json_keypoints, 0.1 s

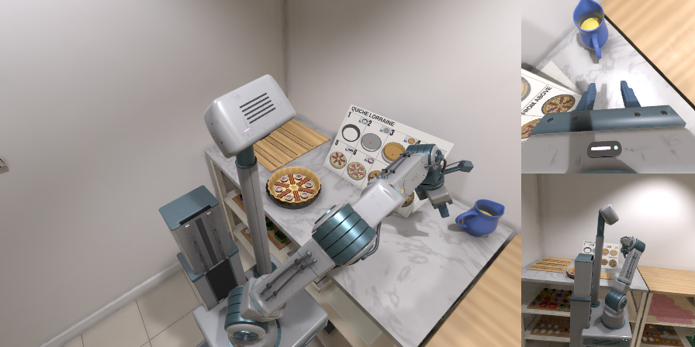R 223 624 165, 32 37 -87, 76 -65 1, 45. Base. Camera 358 -87 820, -64 40 -65, 60 79 -10
{"arm": {"points": [184.7, 580.0, 270.2, 198.3, 644.9, 165.1, 247.7, 602.9, 165.5]}, "base": [0.0, 0.0, 0.000]}

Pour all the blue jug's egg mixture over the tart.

{"arm": {"points": [210.6, 624.2, 248.2, 220.3, 692.2, 144.6, 273.1, 654.6, 145.2]}}
